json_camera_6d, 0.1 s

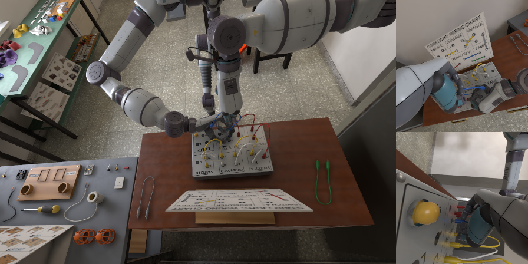R 145 25 791, 77 64 5, 63 -77 12, 0, tips 22 42 133, 28 67 135, 9 56 78. L 96 -71 636, 10 26 96, -23 -93 27, 0, tips 24 -49 134, 28 -65 136, 9 -56 79. Base. Camera 799, -16 -48 -86
{"right": {"position": [0.145, 0.025, 0.791], "rotation": [-0.118, 0.057, 0.991, 0.632, -0.765, 0.119], "gripper": 0.000, "thumb": [0.022, 0.042, 0.133], "index": [0.028, 0.067, 0.135], "middle": [0.009, 0.056, 0.078]}, "left": {"position": [0.096, -0.071, 0.636], "rotation": [-0.968, 0.248, 0.031, -0.231, -0.933, 0.275], "gripper": 0.000, "thumb": [0.024, -0.049, 0.134], "index": [0.028, -0.065, 0.136], "middle": [0.009, -0.056, 0.079]}, "base": [0.000, 0.000, 0.000]}

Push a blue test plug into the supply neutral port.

{"right": {"position": [0.146, 0.030, 0.799], "rotation": [-0.130, 0.054, 0.990, 0.604, -0.787, 0.122], "gripper": 0.000, "thumb": [0.026, 0.059, 0.125], "index": [0.030, 0.052, 0.125], "middle": [0.009, 0.056, 0.078]}, "left": {"position": [0.096, -0.071, 0.636], "rotation": [-0.968, 0.248, 0.031, -0.231, -0.933, 0.275], "gripper": 0.000, "thumb": [0.026, -0.065, 0.124], "index": [0.031, -0.049, 0.125], "middle": [0.009, -0.056, 0.079]}, "base": [0.000, 0.000, 0.000]}
